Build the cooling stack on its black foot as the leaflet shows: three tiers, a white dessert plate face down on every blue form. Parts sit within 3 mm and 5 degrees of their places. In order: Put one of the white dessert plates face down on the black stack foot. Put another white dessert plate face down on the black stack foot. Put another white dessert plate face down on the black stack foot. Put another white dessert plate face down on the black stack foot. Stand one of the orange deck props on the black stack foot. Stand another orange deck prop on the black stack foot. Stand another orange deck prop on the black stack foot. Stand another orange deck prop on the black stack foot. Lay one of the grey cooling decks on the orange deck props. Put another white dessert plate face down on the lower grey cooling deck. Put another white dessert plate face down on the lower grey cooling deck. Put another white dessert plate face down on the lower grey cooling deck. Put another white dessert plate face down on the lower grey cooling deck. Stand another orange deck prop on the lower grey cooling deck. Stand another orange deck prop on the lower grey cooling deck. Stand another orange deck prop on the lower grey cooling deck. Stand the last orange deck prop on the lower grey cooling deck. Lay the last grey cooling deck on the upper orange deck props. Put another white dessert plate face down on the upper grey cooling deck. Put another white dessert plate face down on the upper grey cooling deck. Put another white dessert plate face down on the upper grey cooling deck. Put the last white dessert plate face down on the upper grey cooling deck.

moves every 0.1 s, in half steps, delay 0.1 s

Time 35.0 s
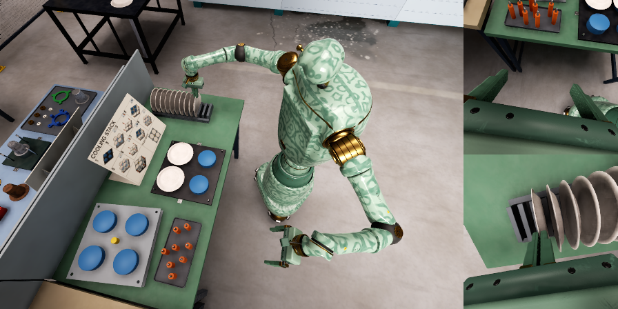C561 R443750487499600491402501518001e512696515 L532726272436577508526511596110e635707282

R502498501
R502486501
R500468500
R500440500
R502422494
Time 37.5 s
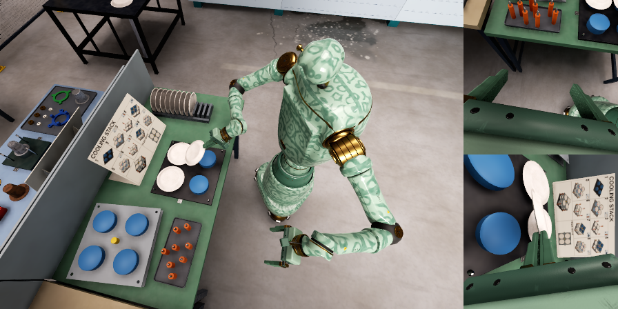C561 R461750394417553482447416498001e506725476 L532726272436577508525511596110e635707282

R521536410501494531500e515524414
R521538410501492531500e520520415
R520538415501492528500e524516415
R520538425501494521500e528512421
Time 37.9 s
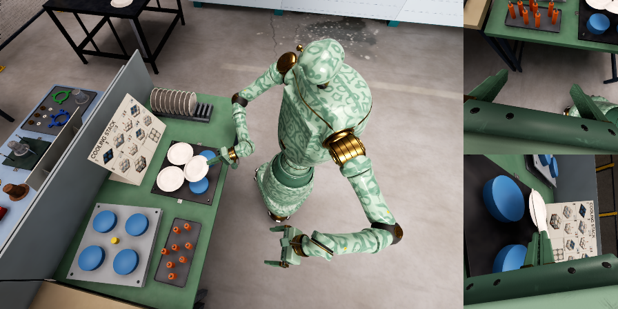C561 R466758373408532478468405495001e509730456 L532726272436577508525511596110e635707282

R514532448502498511500e525506441
R506524472501500506500
R500514490
hold
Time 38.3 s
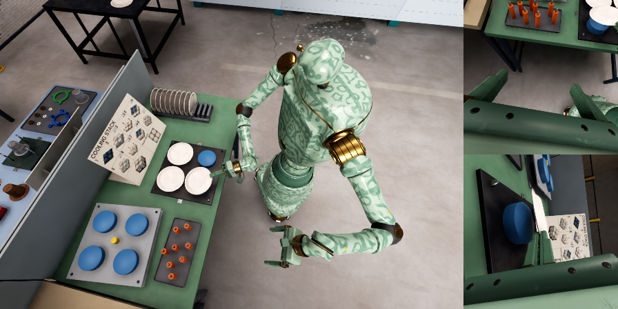C561 R469765360405521476480402495001e515732443 L533726272436577508525511596110e635707282

hold
hold
R499510502
R497520500
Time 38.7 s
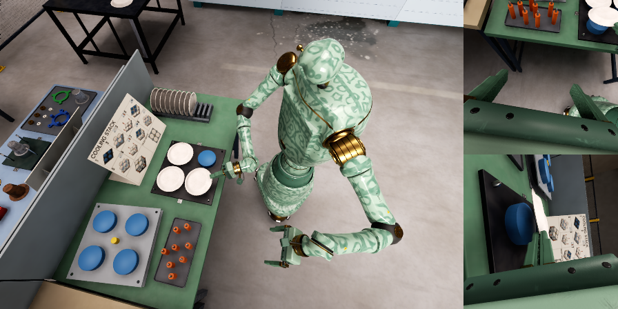C561 R469765360405521476480402494001e515732442 L533726272436577508525511596110e635707282

R498524499
R501524498
R500522500
R499516502
